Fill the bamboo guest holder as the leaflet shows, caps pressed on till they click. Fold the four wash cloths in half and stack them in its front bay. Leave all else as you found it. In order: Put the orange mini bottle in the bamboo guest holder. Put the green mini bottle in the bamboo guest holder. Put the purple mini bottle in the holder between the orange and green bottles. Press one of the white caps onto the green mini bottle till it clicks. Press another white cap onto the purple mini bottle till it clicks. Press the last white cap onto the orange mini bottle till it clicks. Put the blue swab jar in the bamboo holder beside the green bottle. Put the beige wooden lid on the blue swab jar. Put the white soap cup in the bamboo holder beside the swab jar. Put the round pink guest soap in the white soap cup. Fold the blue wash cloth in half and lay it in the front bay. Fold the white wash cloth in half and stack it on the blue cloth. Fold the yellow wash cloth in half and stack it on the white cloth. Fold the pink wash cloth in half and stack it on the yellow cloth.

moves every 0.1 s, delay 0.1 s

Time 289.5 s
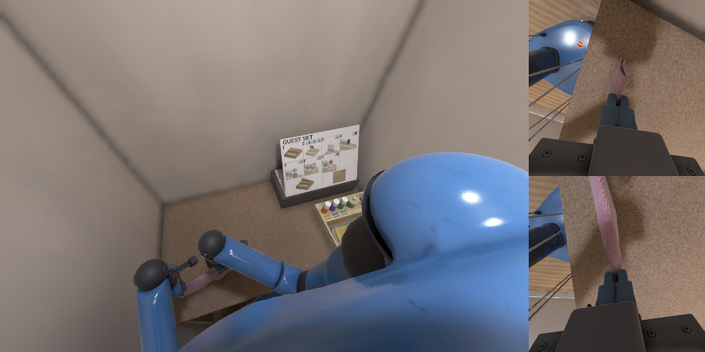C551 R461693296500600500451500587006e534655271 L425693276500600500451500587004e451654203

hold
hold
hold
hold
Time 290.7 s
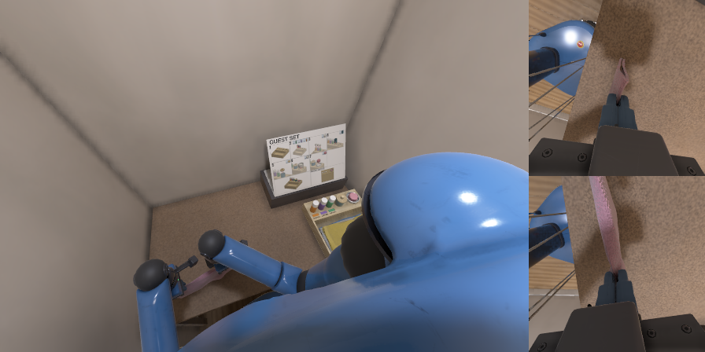C551 R462693296500600500451500587006e533655271 L426693276500600500451500587004e450654203

B480464486
B478461485
B477459484
B476458483
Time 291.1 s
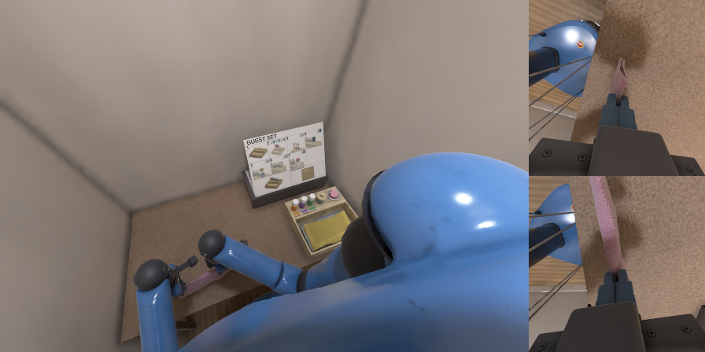C551 R462693296500600500451500587006e535655271 L426693276500600500451500587004e451654203

B475456482
B474455482
B475455483
B475456483
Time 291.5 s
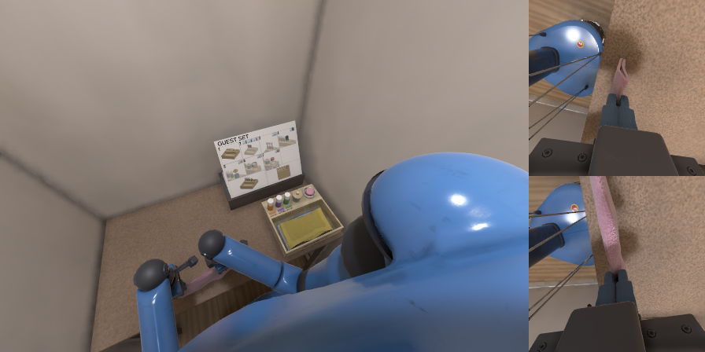C551 R461692296500600500451500587006e534655271 L425693276500600500451500587004e451654203

B476458483
L499500499500500500500 B477460484
B479462485
B480465486
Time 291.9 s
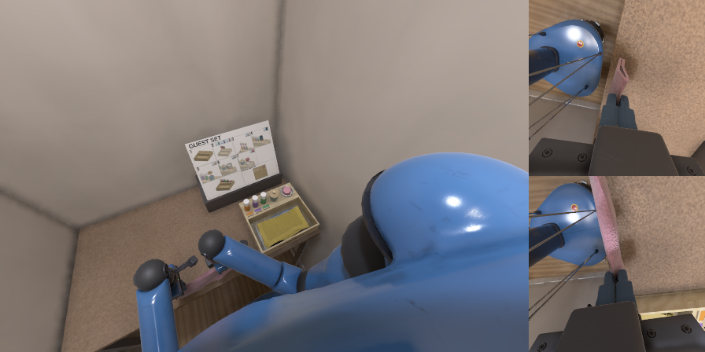C551 R461692296500600500451500587006e531655271 L425693276500600500451500587004e448654203

B482468487
B484472489
B487476491
B489481492
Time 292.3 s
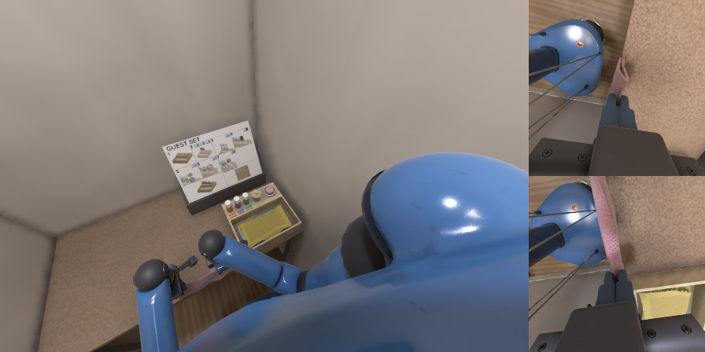C551 R461692296500600500451500587006e532655271 L425693276500600500451500587004e449654203

B492485494
B495490496
hold
hold
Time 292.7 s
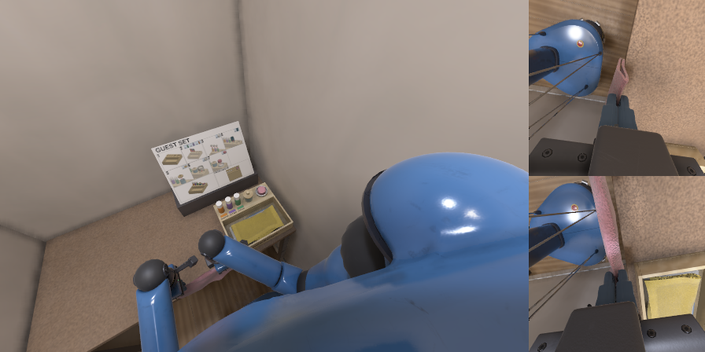C551 R461692296500600500451500587006e533655271 L425693276500600500451500587004e450654203

hold
hold
hold
hold
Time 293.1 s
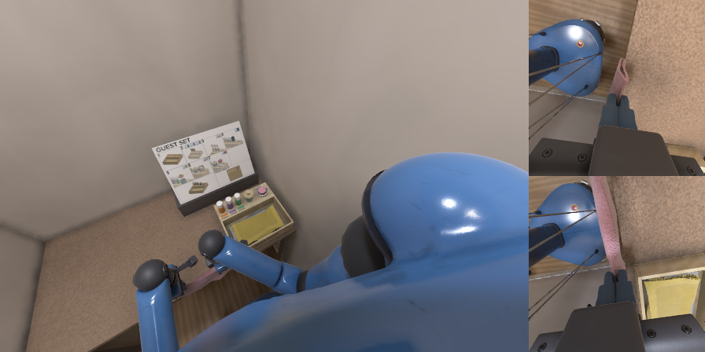C551 R462693296500600500450500587006e535655271 L426693276500600500451500587004e452654203

R501500500 L501499500500500500500
R500500500500500500500
hold
hold
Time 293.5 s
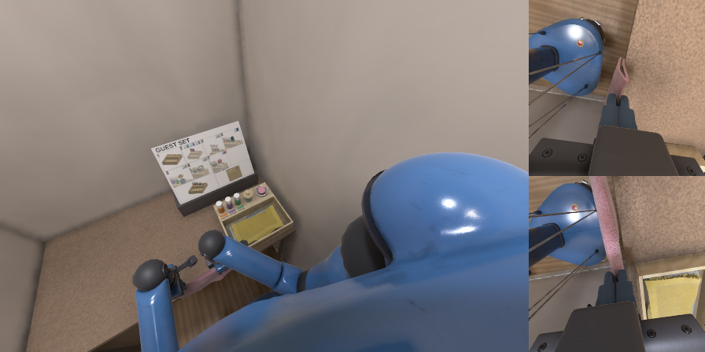C551 R461692296500600500450500587006e534655271 L425693276500600501450500587004e451654203

hold
hold
hold
R506500504 L506500503
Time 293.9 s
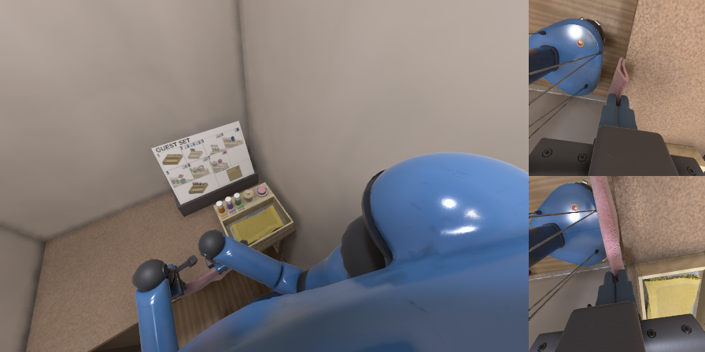C551 R461693296500600499450500587006e534655271 L425693276500600501450500587004e451654203

R512501508 L512501506
R519501512 L520501511
R526501515 L526501515
R529502517 L529501516
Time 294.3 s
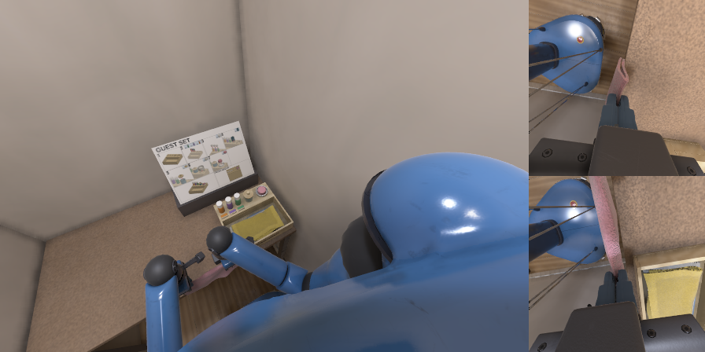C551 R468693300500600499450500587006e538655270 L432693280500600500450500587004e450654204

R529502517 L530502516
R529502517 L529502516
R528502517 L529501516
R528502517 L529501516
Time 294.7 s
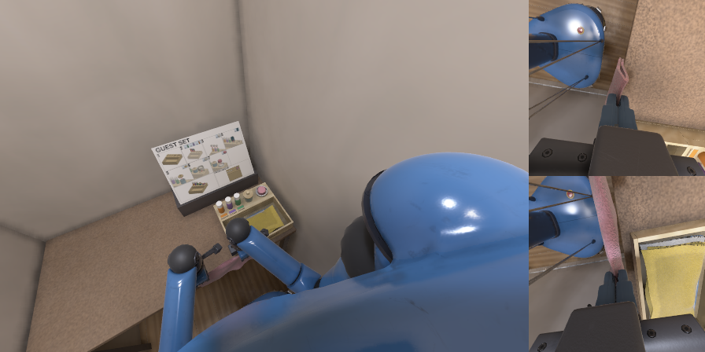C551 R481694307499600499450500587006e545655266 L445694287500600500450500587004e447655209

R529501516 L529501516
R529501516 L529501516
R528501517 L529501516500501500500
R529502517 L529502516
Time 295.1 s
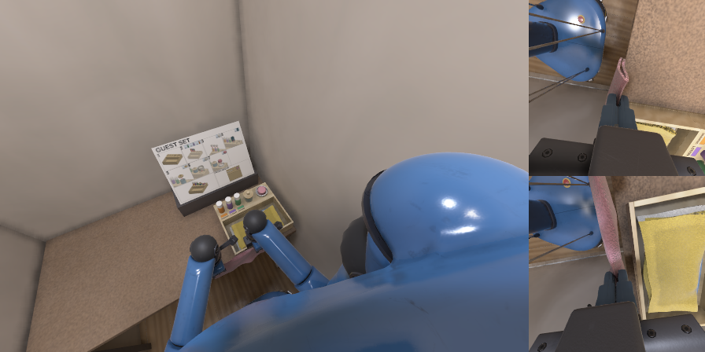C551 R493694315499600499450500587006e549654261 L458695295500600500450500587004e447655217

R529502517 L529502516
R528501516 L529501516
R528501516 L529501516
R529502517 L529501516
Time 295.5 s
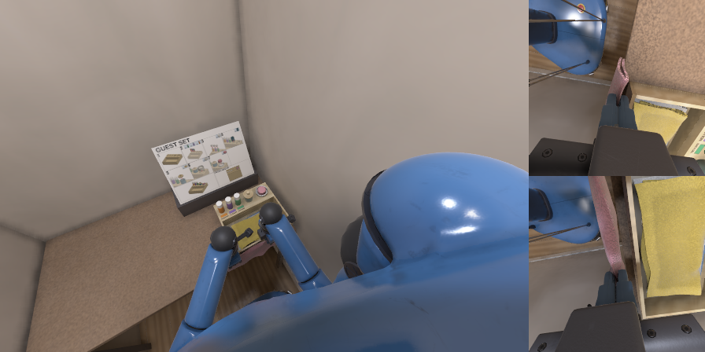C551 R506695322499600499450500587006e548654257 L470695302500600500451500587004e449655225

R528502517501501499500 L529502517
R526503519 L527503519
R522505521 L523505521
R510509524 L511509524
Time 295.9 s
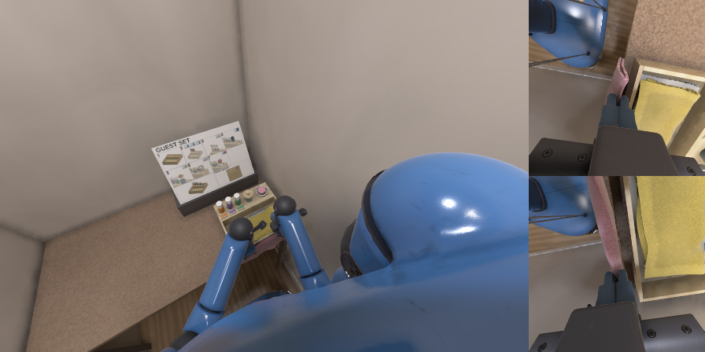C551 R518697330500600500451500587006e545654256 L482697310500600500450500587004e454653235

R497513527 L499512527
R489514527 L490514528
R486513527 L486514527
R485512527 L485512527
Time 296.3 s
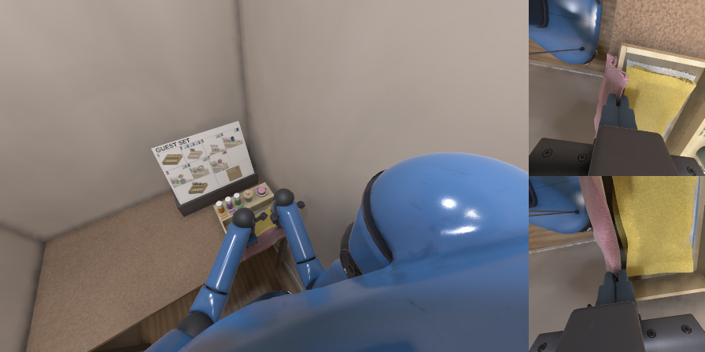C551 R516703343500600500451500587006e541655268 L481703323500600500451500587004e457649247

R485510527 L485510527
R485509526 L485510527
R485509526 L485509527
R486508524 L486508524
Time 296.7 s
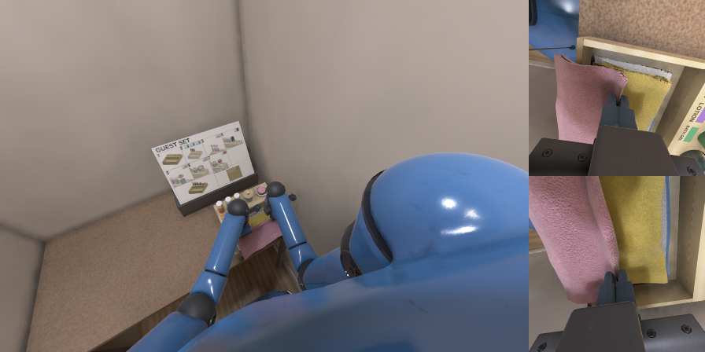C551 R510707354500600500451500587006e537655277 L475707334500600500451500587004e456646255

R488507521 L488508520
R491506515 L491506515
R494504510 L494504511
R496504508 L496504508
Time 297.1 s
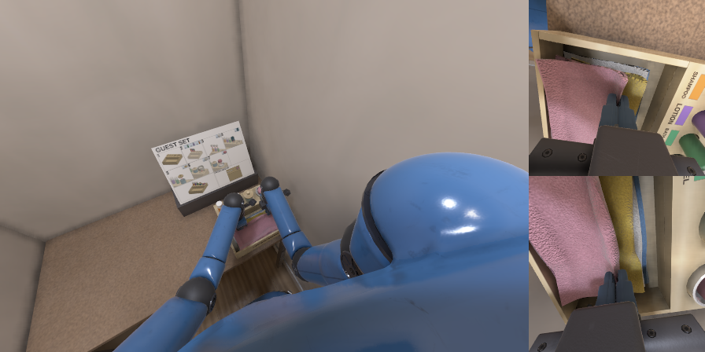C551 R505711362500600500451500587006e533653288 L470711342500600500451500587004e456640264

R497506507 L496505506
R497506506 L496506506
R496506506 L496507507
R496506507 L497507506
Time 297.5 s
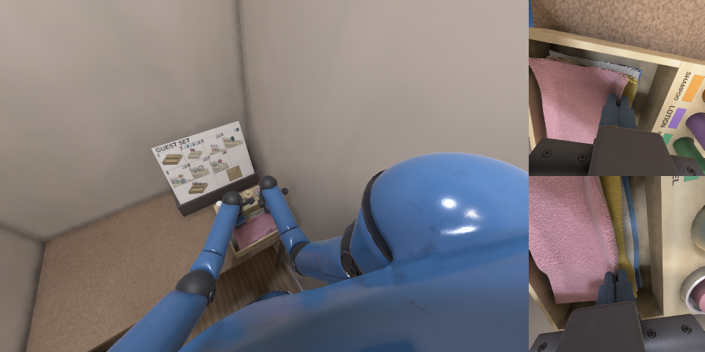C551 R503713365500600500451500587006e532652290 L468713345500600500451500587004e455638267

R497506506 L497506506
R497505505 L497505505
R498505504 L497504504
R499504503 L498503503
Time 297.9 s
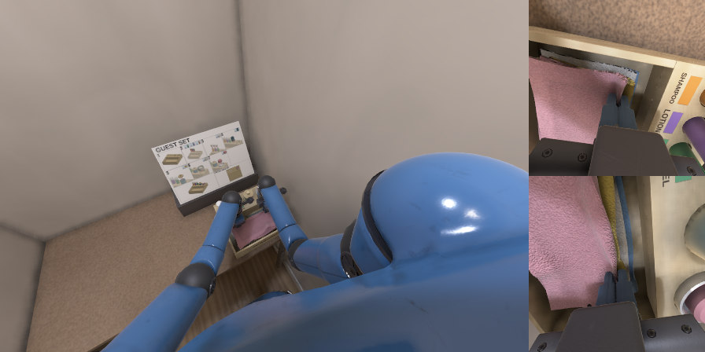C551 R502716368500600500451500587006e531651294 L467716348500600500451500587004e455635272

R499502503 L498503503
R499501502 L499502502
hold
hold
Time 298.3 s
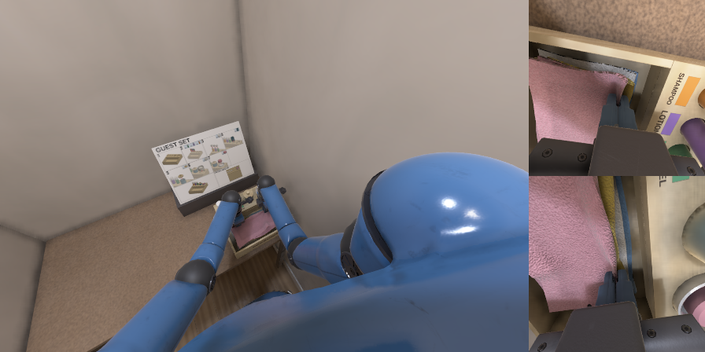C551 R502717369500600500451500587006e530651295 L466717349500600500451500587004e455634273

R500501500500500500518 L499501500500501500520
hold
hold
hold
hold
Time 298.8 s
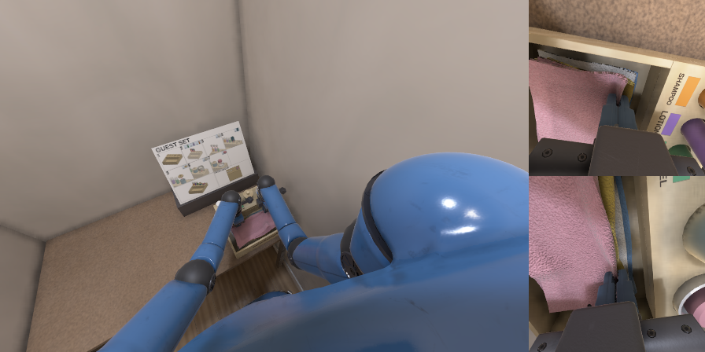C551 R501717369500600500451500587020e530651295 L466717349500600500451500587014e455634273

hold
hold
hold
R500492500 L500492500
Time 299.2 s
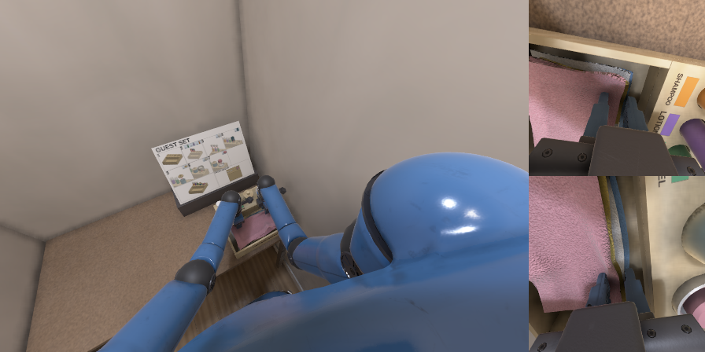C551 R502717368500600500451500587024e530651294 L466717349500600500451500587024e455634273

R499482501 L500482501
R498470502 L499470502
R496463501500500500507 L496463500500499501506
R487470492 L487470491
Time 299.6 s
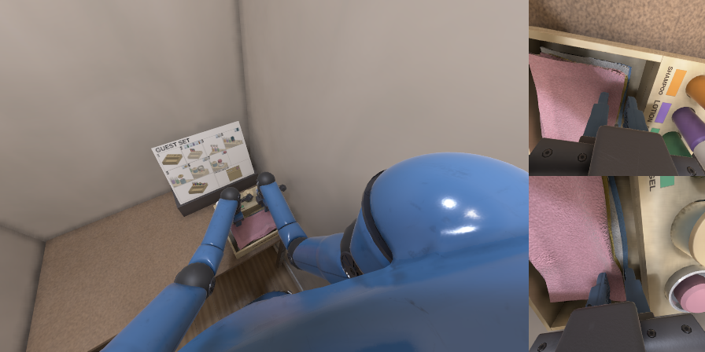C551 R501709369500600500451500587024e530651294 L466709349500600500451500587024e455636271

R476482482500500500514 L476482482500500500514
R469492476 L469492476
R466497474500500500508 L466498473499500500515
R466500473 L465501473
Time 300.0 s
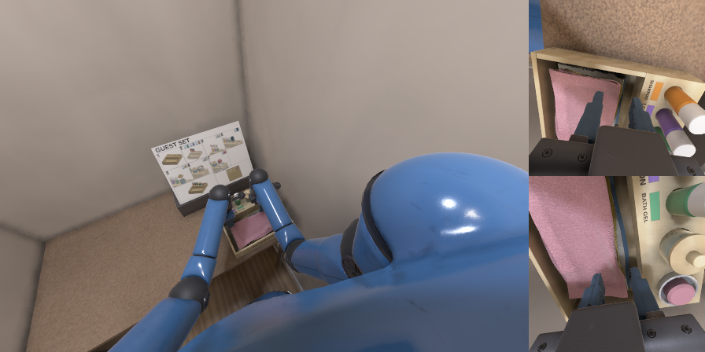C551 R490700361500600501451500587044e528651291 L455700341500600501451499587045e449644259

R467501473500499500508 L466501473500500500508
R467500473 L467500473
R467500473499500501508 L467500473499500501508
R467500473 L466500474
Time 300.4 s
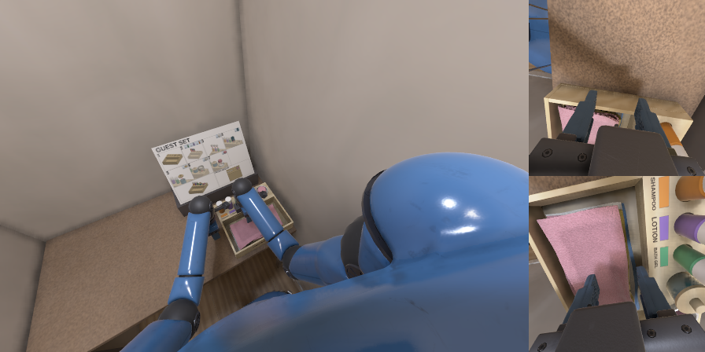C551 R477700350501600501451500587054e526652287 L442700330500600501451499587054e445648250

R466499474500500500508 L466500474500500500508
R466499474 L467500473
R467500474500500501508 L467500473499500500507
R467500473 L467500474
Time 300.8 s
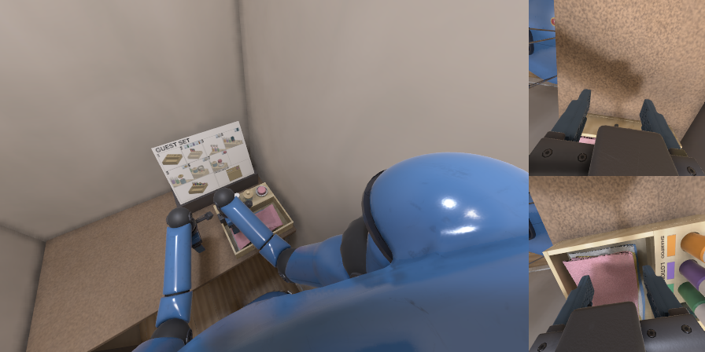C551 R462700339501600501451500587070e521651286 L427700319500600501451499587070e442652240

R467500473499500500508 L467500474500500501508
R467500474 L467500473
R467500474500500501506 L467500474500500500506
R470499476500500501500 L470500476
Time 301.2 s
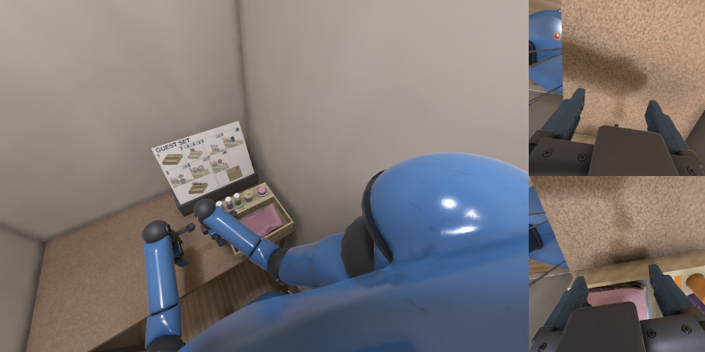C551 R447700327501600500451500587086e514650285 L412700307500600501451499587085e440653232

R475499480 L475500479499500501503
R481499485 L481499485
R487500490 L487500490
R494500495 L494500495
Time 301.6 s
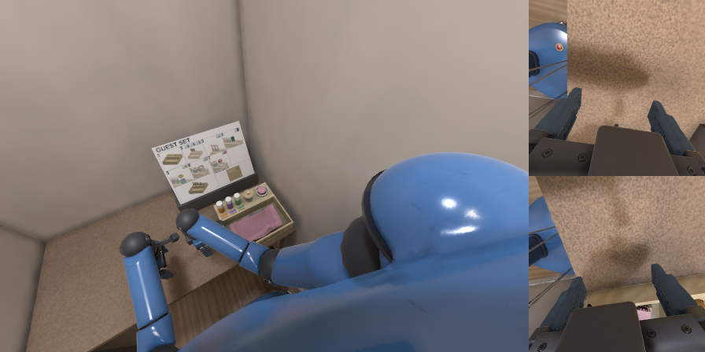C551 R435700317500600500451500587092e507647284 L400700297500600500451500587094e439654229

hold
hold
R504500502500503500500
R509500504500507500500
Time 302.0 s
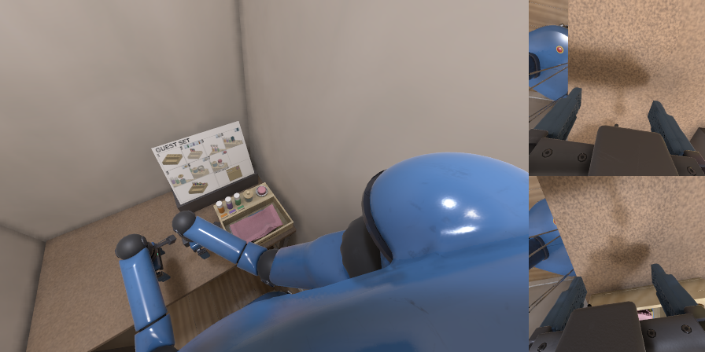C551 R434700316500600500451500587092e507647284 L399700296499600500451500587094e439654228

R516500506500511500500
R521500508500514500500
R522500509500516500500
R522500509500516500497
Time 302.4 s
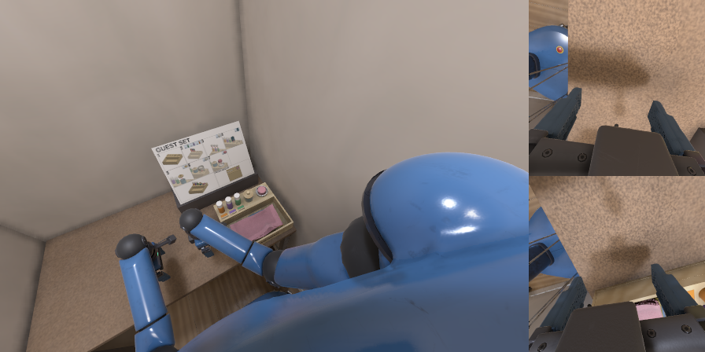C551 R440700319500600500465500594092e512649283 L399700296499600500451500587094e439654228

R523500509500516500500
R522500509500516500496
R522500508500516500500
R522500508500516499500
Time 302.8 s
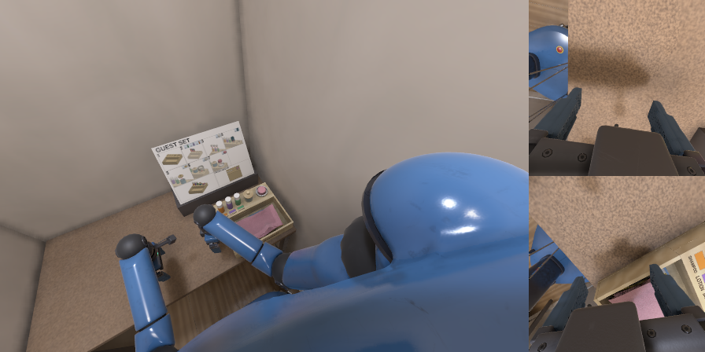C551 R451700324499600500493500600088e520652281 L399700296499600500451500587094e439654228

R522500509500516499500
R523500509500516500497
R522500509500515500500
R522500509500515500500
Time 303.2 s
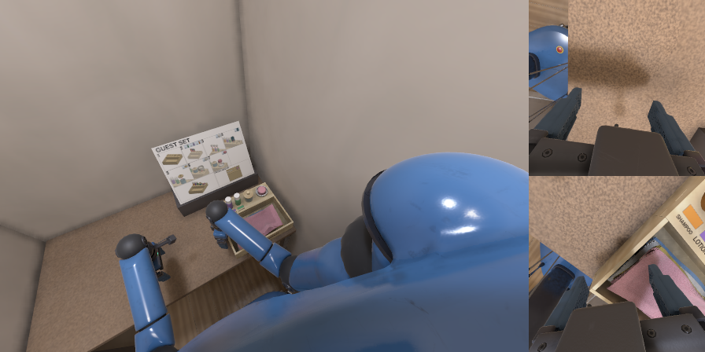C551 R460700327500600500515500599084e524653280 L399700296499600500451500587094e439654228

R522500509500516500500
R522501509500516500497
R522501509500516499500
R522500509500516499500
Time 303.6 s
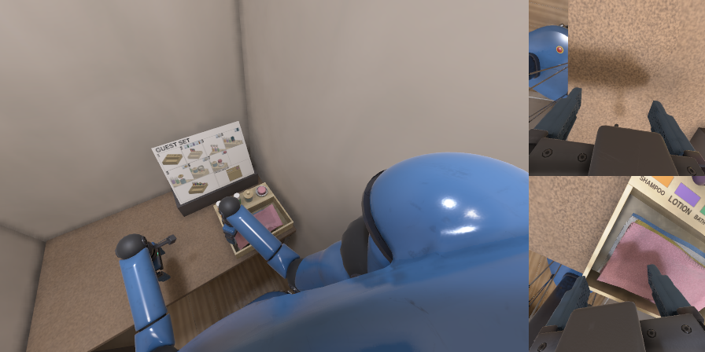C551 R471700332499600500541500591082e530654278 L399700296499600500451500587094e439654228

R522500509500516500500
R522500509500516500500
R523500508500516499500
R523500508500516499496
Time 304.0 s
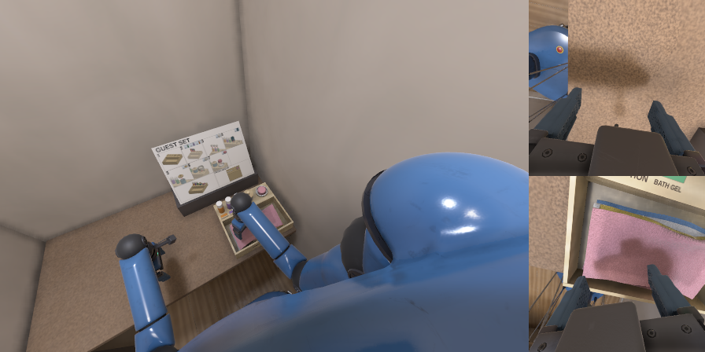C551 R480701335499600500560501580082e533654277 L399700296499600500451500587094e439654228

R522500509500516500500
R522500509500515500494
R523501510501515500500
R524503510501515500500
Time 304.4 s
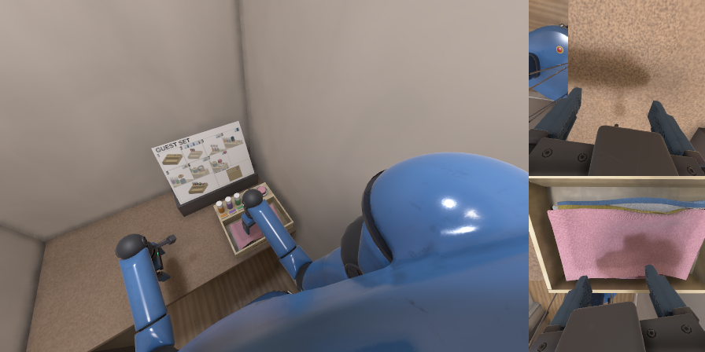C551 R490701339500600499578501563076e536655275 L399700296499600500451500587094e439654228

R526508510500511499500
R526512510500505499500
R521512508
R515509506500500500500
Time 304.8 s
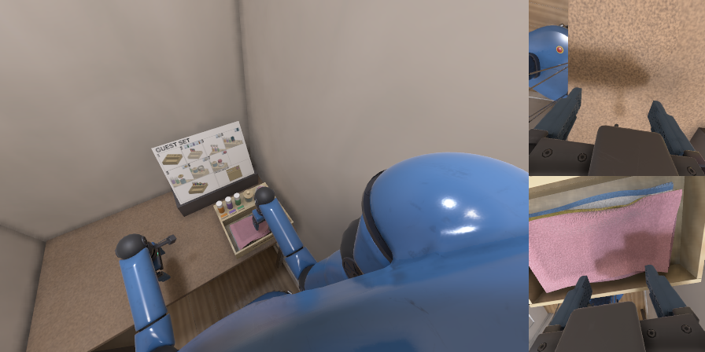C551 R501704344500600500587500549076e538655274 L399700296499600500451500587094e439654228

R507504503
hold
hold
hold
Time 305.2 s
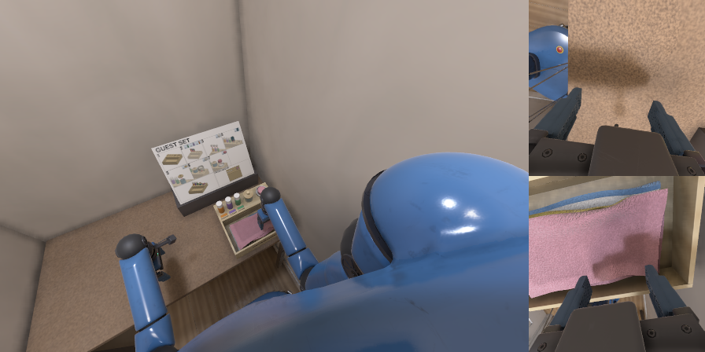C551 R505706345500600500587500549076e538655273 L399700296499600500451500587094e439654228

R500507499
R501513498
R501515498
R500515498
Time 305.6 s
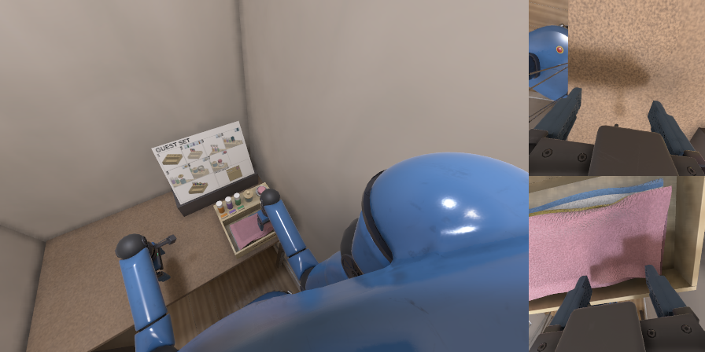C551 R505709345500600500587500549076e539655273 L399700296499600500451500587094e439654228

R500513497
R500509498
R500505499
hold
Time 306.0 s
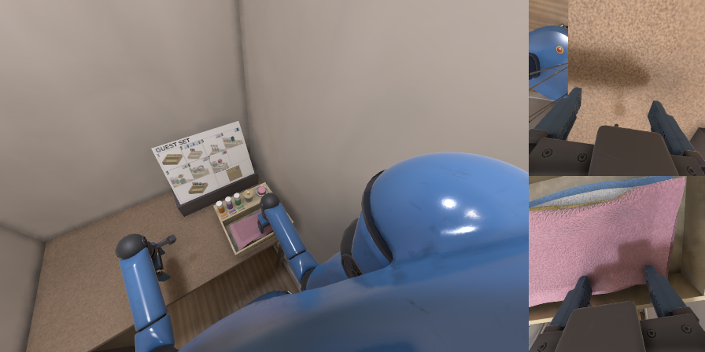C551 R505715344500600500587500549075e539655272 L399700296499600500451500587094e439654228

hold
hold
R500502500
R500504500
R500504500
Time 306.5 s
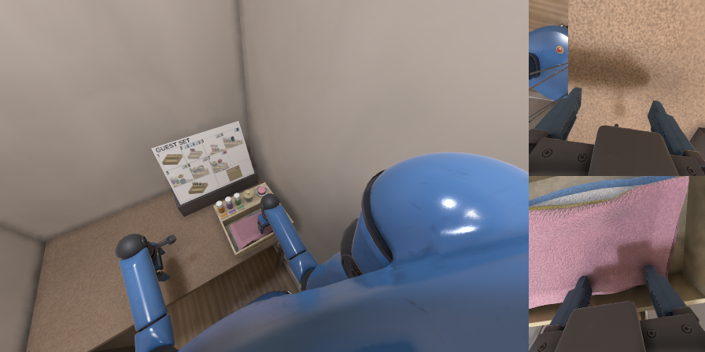C551 R505716344500600500587500549075e539655272 L399700296499600500451500587094e439654228

R500504500
R500505500
R500505500
R500505500
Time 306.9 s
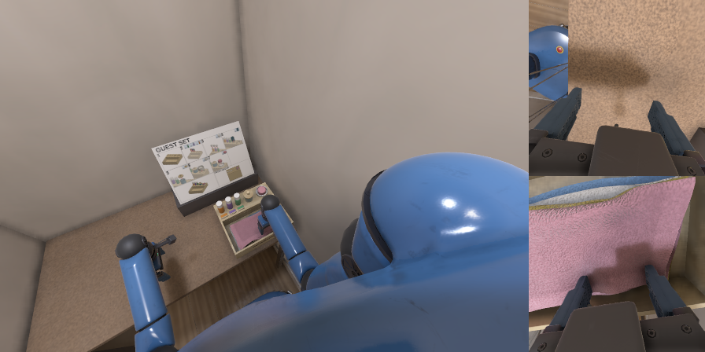C551 R505718344500600500587500549075e539655272 L399700297499600500451500587094e439654228

R500506500
R500499500
hold
hold
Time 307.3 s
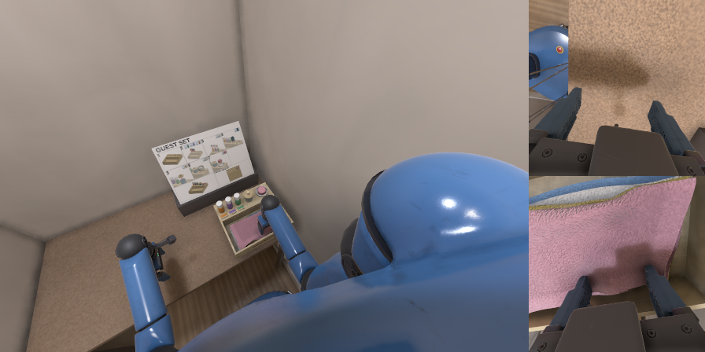C551 R505718344500600500587500549075e539655272 L399700297499600500451500587094e439654229

hold
hold
hold
R500501501501501500504
R501501501500501500508
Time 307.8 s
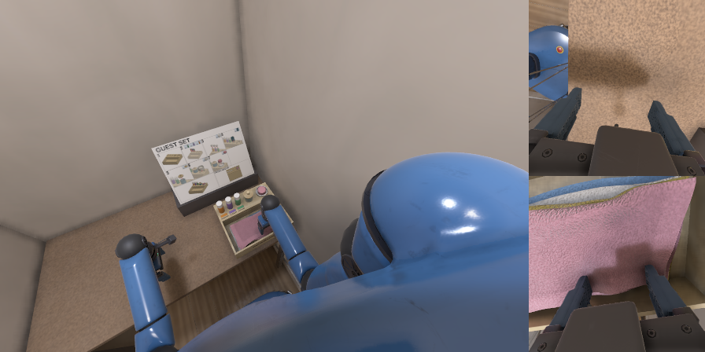C551 R505718344500600500587500549075e539655272 L399700297499600500451500587094e439654228

R502501501500500500500
R502501502500500500512
R503501502
hold
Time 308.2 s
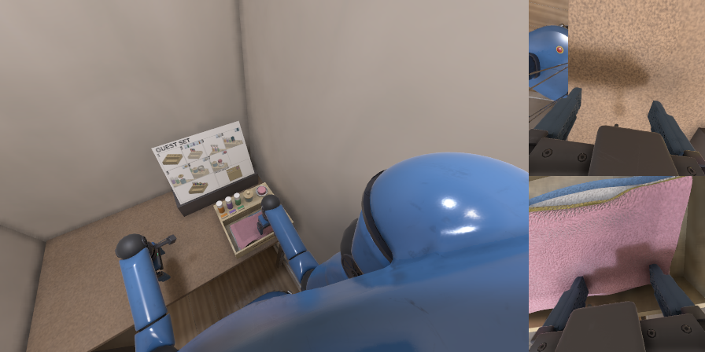C551 R506718345500600500587500549087e539655272 L399700297499600500451500587094e439654228

R502501501
hold
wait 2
R502501501500500499506
R503501501
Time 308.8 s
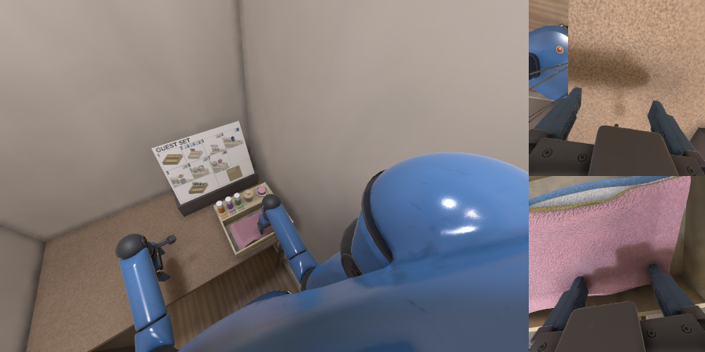C551 R506718345500600500587500549087e539655272 L399700297499600500451500587094e439654228

R502502501
hold
hold
hold
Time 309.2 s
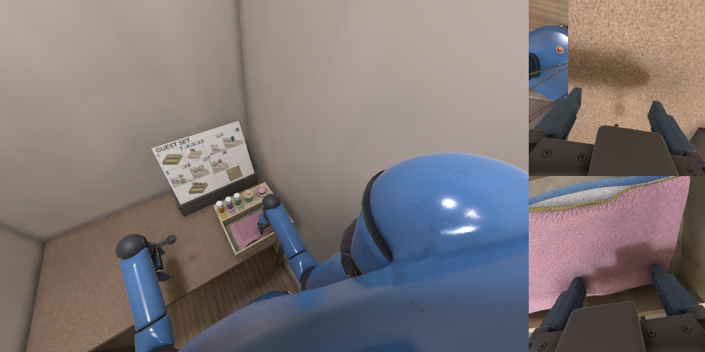C551 R507718345500600500587500549093e539655272 L399700297499600500451500587094e439654228

hold
R501498500
R501494500
R501489500
R500485500
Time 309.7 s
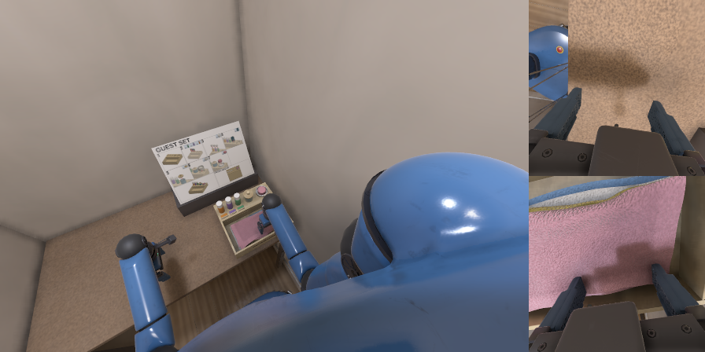C551 R507716345500600500587500549093e539655272 L399700296499600500451500587094e439654228

R500482500
R500482500
R500484500500499500500
R500487500
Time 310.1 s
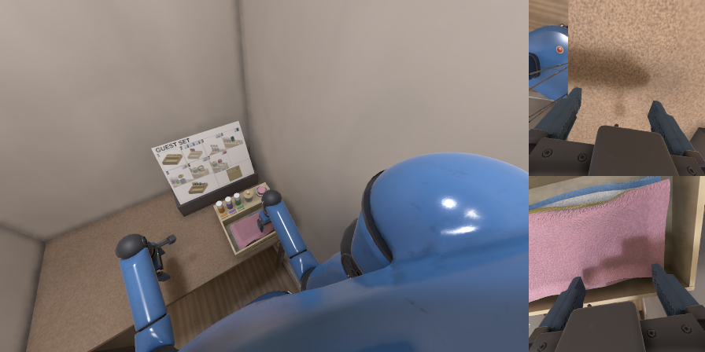C551 R507708345500600500587500549093e539655272 L399700296499600500451500587094e439654228

R500490500
R500493500
R500496500
hold
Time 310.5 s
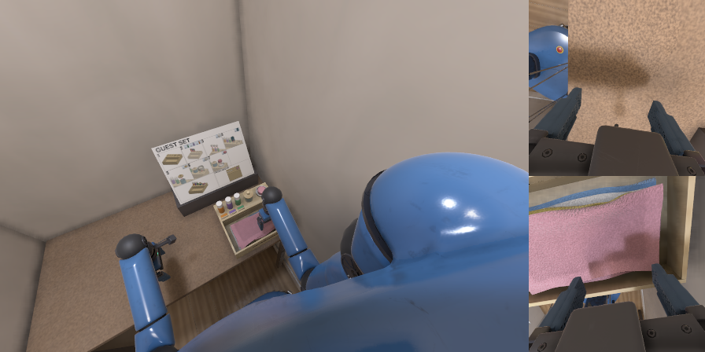C551 R507704345500600500587500549093e539655272 L399700296499600500451500587094e439654228

hold
hold
R492498495
R483496490
R473493483
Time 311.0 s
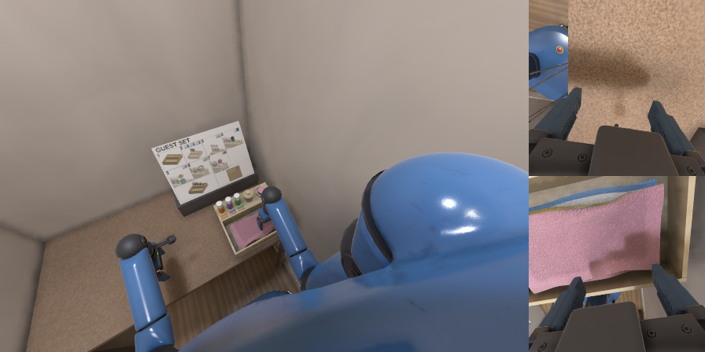C551 R505704344500600500587500549093e539655272 L399700296499600500451500587094e439654228

R465491478
R462490476
R461490476
R461490477
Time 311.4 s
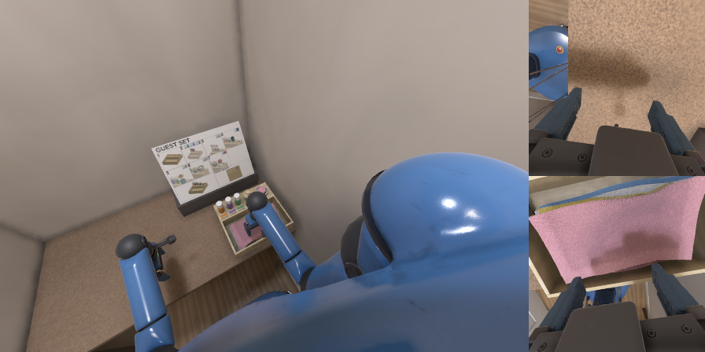C551 R491700335501600500587499549093e538655272 L399700296499600500451500587094e439654228

R461490477
R461490476
R460490476499501501500
R460490476
